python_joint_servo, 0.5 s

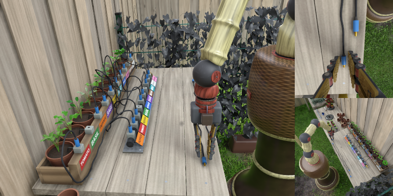R joints -41 21 56 75 7 26 -55, 440 380 39, 0 7 -100, -100 -1 0, 22. Torso joints 312. Base. Camera 524 1026 579, 13 -88 -45, -99 -11 -7
arm.servo_j([-0.721, 0.369, 0.972, 1.303, 0.119, 0.454, -0.961])
arm.gripper.move(0.022)
torso.move(0.312)
base.move(0.000, 0.000, 0.000)

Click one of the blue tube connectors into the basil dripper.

arm.servo_j([-0.716, 0.397, 0.985, 1.292, 0.121, 0.419, -0.962])
